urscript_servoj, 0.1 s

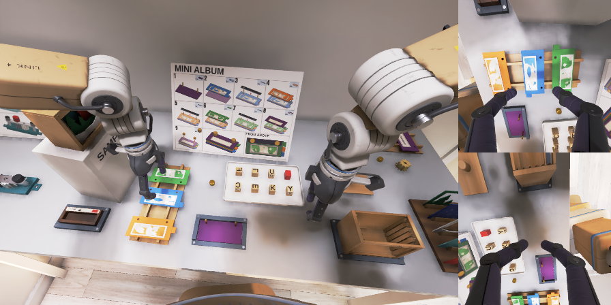R joints 118 23 -125 130 -56 6 29, 295 -202 159, 0 0 -100, -95 31 0, 21, tips 0 -19 146, 0 18 147. L joints 102 15 -121 92 -62 10 -25, 408 176 109, 0 0 -100, 98 -19 0, 61, tips 0 39 146, 0 -38 147. Torso joints 604. Base. Camera 94 -4 608, 63 -3 -77, -5 -100 0
servoj([2.0647, 0.3970, -2.1888, 2.2603, -0.9777, 0.0988, 0.4985]) # right
rq_move(213) # right
set_thumb([0.000, -0.019, 0.146]) # right
set_index([0.000, 0.018, 0.147]) # right
servoj([1.7830, 0.2627, -2.1093, 1.6043, -1.0791, 0.1811, -0.4305]) # left
rq_move(132) # left
set_thumb([0.000, 0.039, 0.146]) # left
set_index([0.000, -0.038, 0.147]) # left
set_torso([0.604])
set_base([0.000, 0.000, 0.0000])

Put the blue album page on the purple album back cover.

set_index([0.000, 0.019, 0.147]) # right
servoj([1.7716, 0.2623, -2.1150, 1.5977, -1.0717, 0.1725, -0.4362]) # left
rq_move(131) # left
set_index([0.000, -0.039, 0.147]) # left
